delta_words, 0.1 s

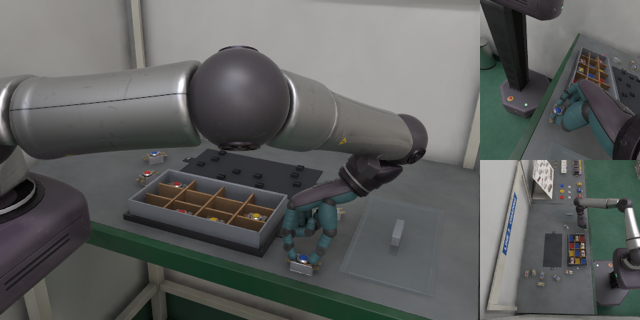R 104 472 631, -14 94 -31, -91 0 40, 9, tips 16 30 124, 15 64 125, 7 44 65, -10 41 58, -21 40 53. Camera 501, 0 43 90, 100 0 0

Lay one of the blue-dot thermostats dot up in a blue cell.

R left 3 up 25 away 3 close 9t500510497i501489496m500500499r500500499l500501499
